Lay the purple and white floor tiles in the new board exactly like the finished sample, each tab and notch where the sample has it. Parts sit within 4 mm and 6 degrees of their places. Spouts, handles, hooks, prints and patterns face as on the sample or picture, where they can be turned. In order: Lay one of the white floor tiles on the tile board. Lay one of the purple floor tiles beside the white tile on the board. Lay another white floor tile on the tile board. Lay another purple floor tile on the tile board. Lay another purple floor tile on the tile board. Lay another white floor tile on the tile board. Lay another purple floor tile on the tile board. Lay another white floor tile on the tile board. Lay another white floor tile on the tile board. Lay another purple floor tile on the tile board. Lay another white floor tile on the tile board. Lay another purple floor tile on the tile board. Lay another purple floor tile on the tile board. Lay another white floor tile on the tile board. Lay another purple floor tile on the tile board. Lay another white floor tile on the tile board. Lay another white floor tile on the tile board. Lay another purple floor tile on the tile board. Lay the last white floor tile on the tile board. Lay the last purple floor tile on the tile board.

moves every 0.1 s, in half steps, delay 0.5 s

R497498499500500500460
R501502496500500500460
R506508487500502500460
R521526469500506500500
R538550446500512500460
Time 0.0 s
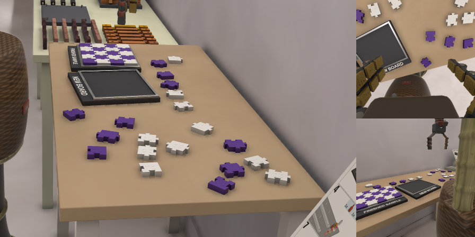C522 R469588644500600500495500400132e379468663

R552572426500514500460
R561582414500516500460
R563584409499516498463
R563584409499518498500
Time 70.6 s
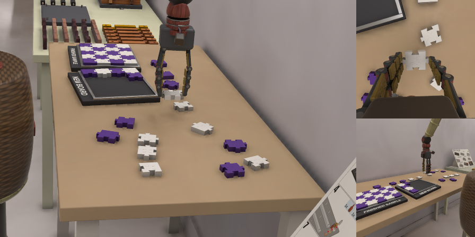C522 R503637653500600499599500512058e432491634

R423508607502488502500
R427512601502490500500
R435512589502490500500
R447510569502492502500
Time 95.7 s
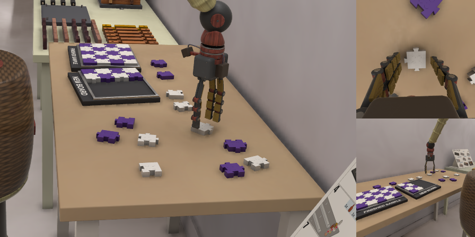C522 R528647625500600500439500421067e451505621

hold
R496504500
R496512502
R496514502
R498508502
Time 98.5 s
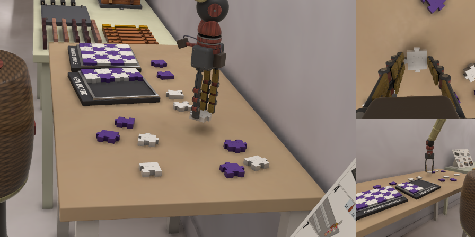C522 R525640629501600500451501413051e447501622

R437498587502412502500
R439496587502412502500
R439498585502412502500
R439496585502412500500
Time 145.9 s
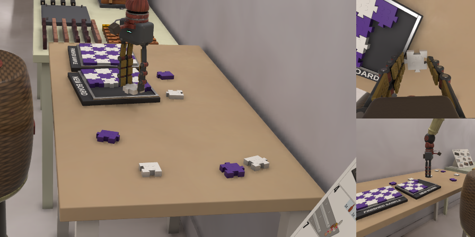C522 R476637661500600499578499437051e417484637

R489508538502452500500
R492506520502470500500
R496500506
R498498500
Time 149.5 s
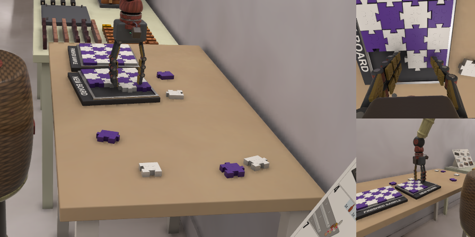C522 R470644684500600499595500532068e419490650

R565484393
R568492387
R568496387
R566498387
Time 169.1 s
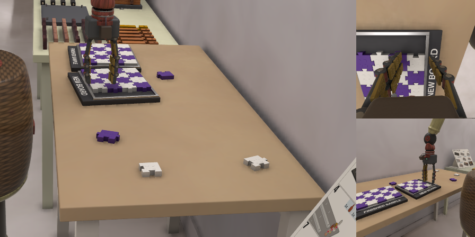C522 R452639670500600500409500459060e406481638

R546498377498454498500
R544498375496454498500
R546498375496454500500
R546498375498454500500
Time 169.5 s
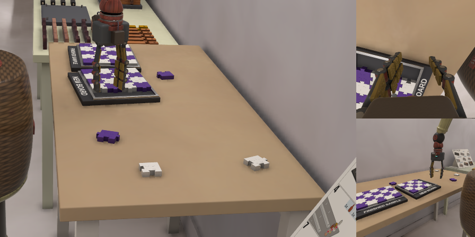C522 R461637646500600501425500434060e409480627

R546500377498454500500
R546500377498454498500
R546502377496454498500
R546508375496456498500
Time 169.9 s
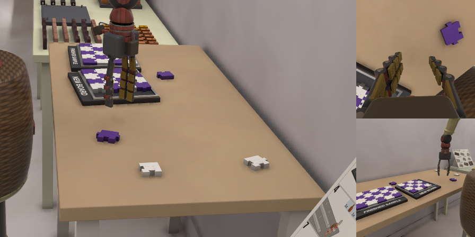C522 R471637621500600501449501414060e414481617

R546518377496456500500
R544526381498456500500
R541530391498458498500
R535528406498464498500
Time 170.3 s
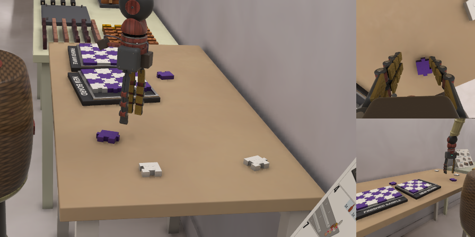C522 R480638597500600502479502402060e420484605

R523522434496474498500
R513514460496484498500
R504506484
hold
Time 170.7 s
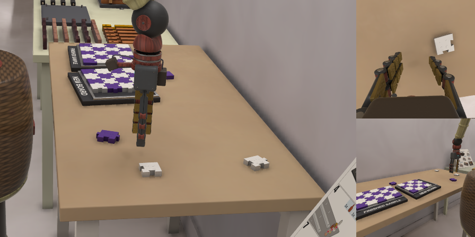C522 R488641575499600501506501400060e427490596

hold
hold
hold
R498498502
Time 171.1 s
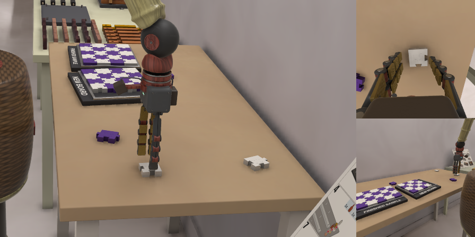C522 R493646561500600501525501403060e433496588

hold
hold
hold
R496504502
R496512500
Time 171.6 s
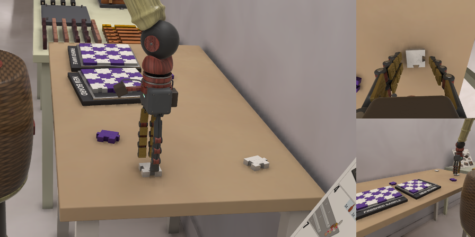C522 R494647560500600500525500403060e433496587

R498514500
R498510500
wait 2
R498496500
hold
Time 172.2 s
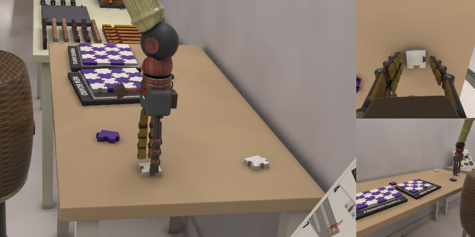C522 R494649560500600500525500403060e434498587

hold
R498496502500500500480
hold
hold
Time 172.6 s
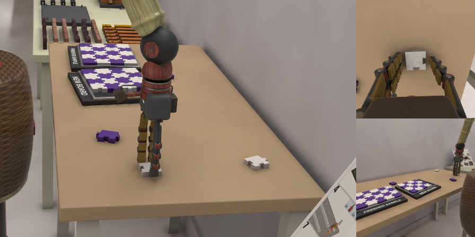C522 R494650560500600500525500403060e434498587

hold
R498496500
hold
hold
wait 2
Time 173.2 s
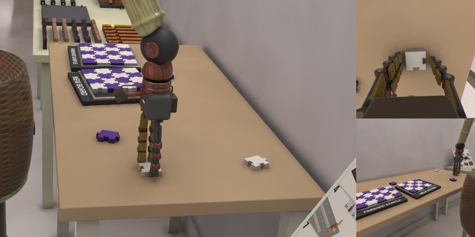C522 R494650560500600500525500403060e434498587

hold
R496486502500500500495
R496468502
R498450514500504500500
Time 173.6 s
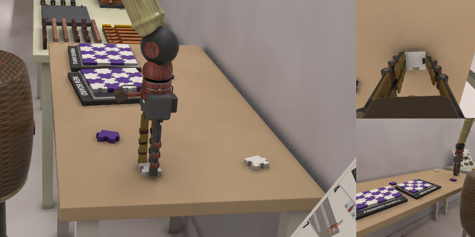C522 R494650560500600500525500403045e434498586

R496444534500512500500
R495446568500524500500
R491458604500538500500
R490472628500546500500
R488486640500550500500
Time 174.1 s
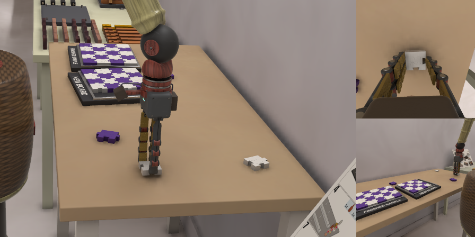C522 R494647560500600500525500403044e432495588

R488494642502552500500
R488498642504552500500
R488498642504552500500
R488498644502552500500
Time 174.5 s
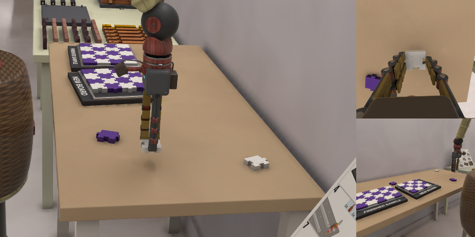C522 R493638572500600500510500401044e428489595

R488498644502552500500
R488498644502552500500
R488498642504552500500
R488502642504552500500
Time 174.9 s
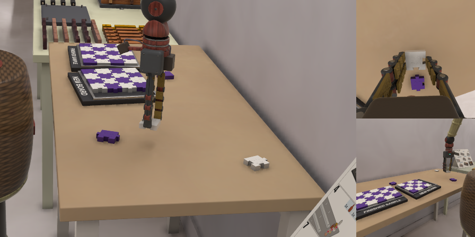C522 R491637603500600499471499404044e425486612

R488506642504552500500
R490510642502552500500
R492512634502550498500
R490514620502546498500
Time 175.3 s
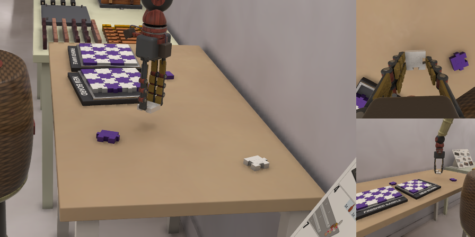C522 R489637628500600498443499418044e424485622

R491512594504536500500
R495508560504522500500
R498504530504512500500
hold
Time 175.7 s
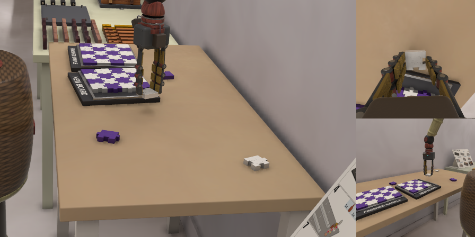C522 R487638656500600499417499444044e425487635

hold
R500498498
hold
hold
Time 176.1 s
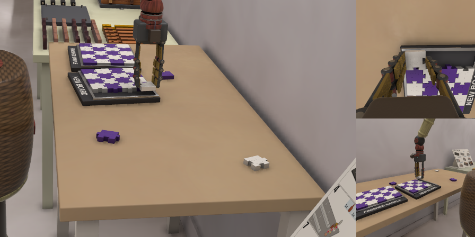C522 R486641677500600499406500467044e426491646

hold
R500496496
R500496494
hold
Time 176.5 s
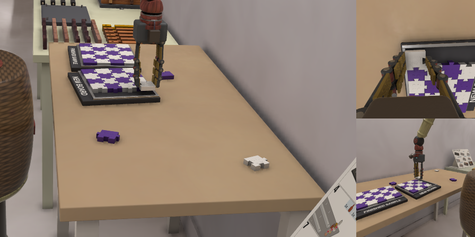C522 R485641678500600500405500468044e426491646

hold
hold
hold
R498498498
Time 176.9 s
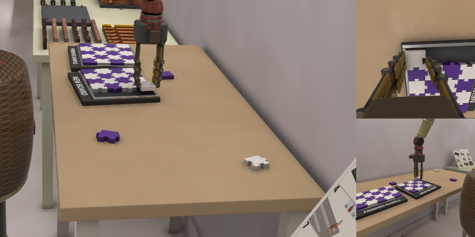C522 R486641678500600500405500468044e426491646

R498500498
R498504498
R498506498
R498506498
R498506498
R498506496
R498506496
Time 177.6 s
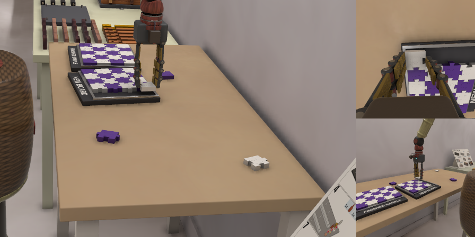C522 R486642678500600500405500468044e426492646

R498506496
R498506498
hold
hold
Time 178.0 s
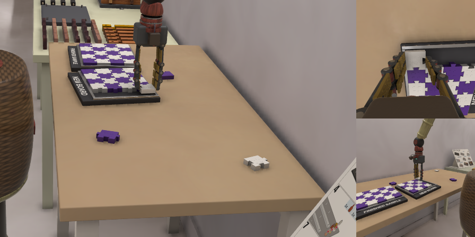C522 R486644678500600500405500468044e427493647

hold
hold
R500496498500500500530
hold
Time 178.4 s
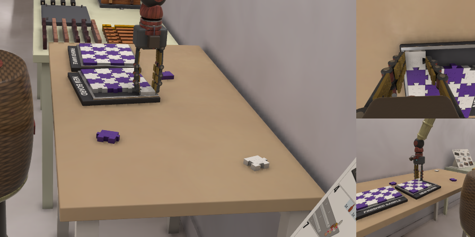C522 R486646678500600500405500468044e428494647

hold
hold
hold
hold
hold
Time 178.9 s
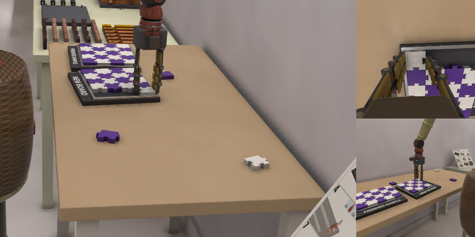C522 R486646678500600500405500468045e428494647

hold
R498490496
R498480494
R494468480500504500500
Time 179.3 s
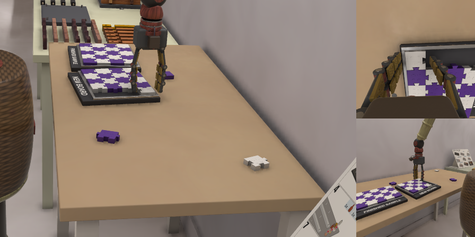C522 R486646678500600500405500468073e428494647

R487464458500508500500
R479466428500514500500
R473474402500518500500
R470482386500520500500
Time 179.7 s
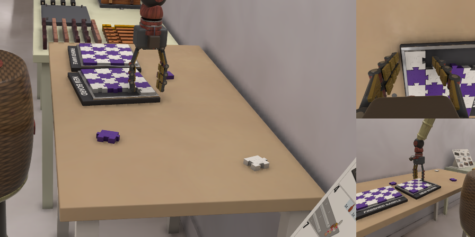C522 R486644677500600500405500468075e427493647

R468490382500520500500
R466496382498522500500
R466498382498522502500
R468500382498522500500
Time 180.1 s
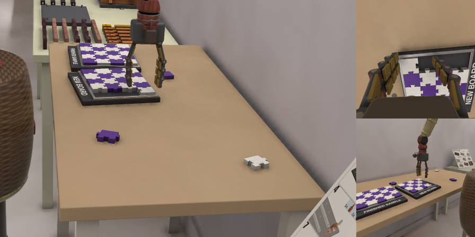C522 R483639668500600500403500474075e424489642

R468506380498520500500
R466514380498520500500
R466524382498522502500
R469528390498522500500
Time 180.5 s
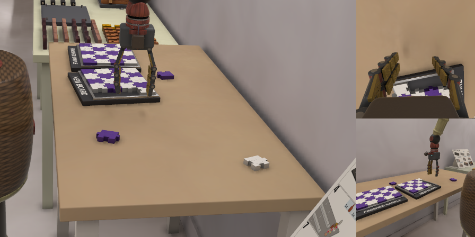C522 R476638642500600501400500491075e417483627

R471532400496518500500
R477526422496514500500
R485520448
R492510472498504500500
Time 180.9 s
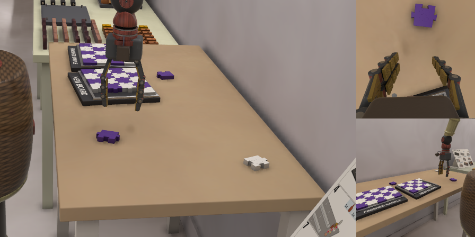C522 R470640618500600501400500505075e415482617

R496504490
hold
hold
R498498500
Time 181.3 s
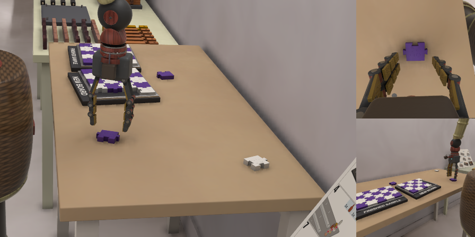C522 R465646603500600501401500516075e416484610

hold
hold
R498498502
hold
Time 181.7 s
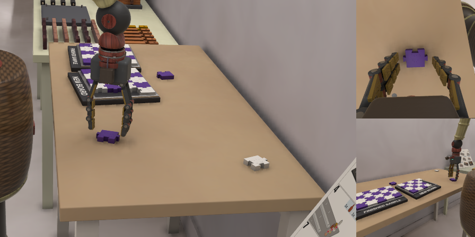C522 R465647601500600500401500516075e417485608

hold
hold
R498504500
R498512500
R498514500
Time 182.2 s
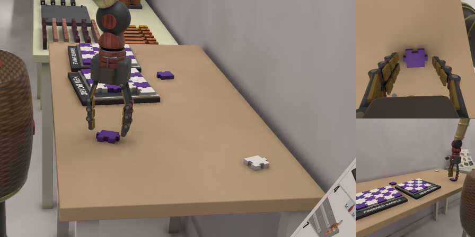C522 R465647601500600500401500516075e418485608

R498508500
R498502500
hold
hold
hold
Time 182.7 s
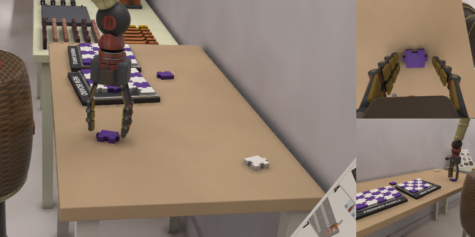C522 R465649601500600500401500516075e419486608

R498496500500500500480
hold
hold
hold
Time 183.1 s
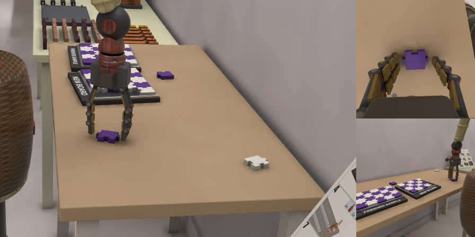C522 R465650601500600500401500516075e420487608

hold
hold
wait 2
R498488500500500500495
R498470500
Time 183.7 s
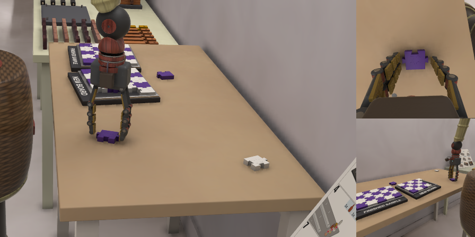C522 R465650601500600500401500516060e420487608

R500452506500492500500
R500444514500480500500
R502448530500458500500
R505458546500434500500
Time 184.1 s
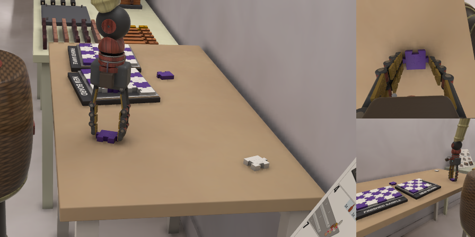C522 R465650601500600500401500516058e419486608

R507474558500416500500
R507488564500410500500
R507496564502408500500
R507498564502408500500
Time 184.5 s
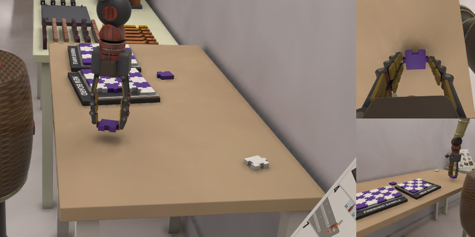C522 R465641602500600500400500507058e414482609

R507498564502408500500
R507498564502408500500
R507498562502406500500
R507498562502406500500
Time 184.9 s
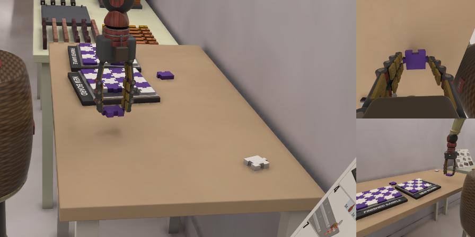C522 R467637614500600499412500452058e410479615

R507498562502408500500
R507498564500408500500
R507498564500408500500
R507496564502408500500
